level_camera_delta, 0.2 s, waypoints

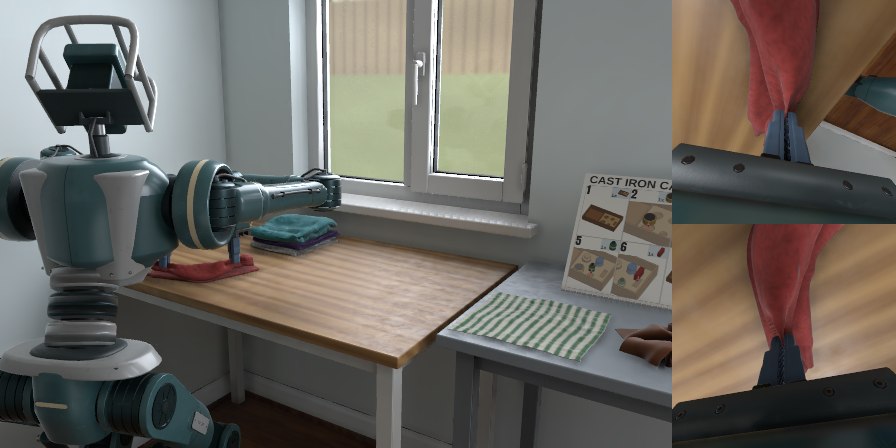R -282 487 1584, 0 100 0, -64 0 77, 3. L -465 486 1552, -12 99 4, -37 -1 -93, 3. Base. Camera 1291, 0 24 97, 100 1 0

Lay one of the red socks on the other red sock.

R499508502500500500497 L500507503500500500497 B500500500
